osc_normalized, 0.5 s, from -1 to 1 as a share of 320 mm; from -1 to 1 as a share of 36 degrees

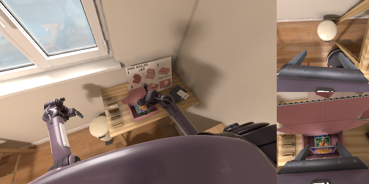R 459 -144 158, 42 5 -91, 12 -99 0, 89. L 493 393 74, 0 0 -100, 0 -100 0, 110. Base. Head -14 55. Camera 124 -16 793, 56 -14 -82, -24 -97 0

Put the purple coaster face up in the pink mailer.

[0.041, -0.001, -0.182, 0.000, 0.000, 0.000, -0.58, 0.001, 0.000, 0.000, -0.002, 0.003, 0.000, 0.18, 0.000, 0.000, 0.000, 0.000, 0.000]
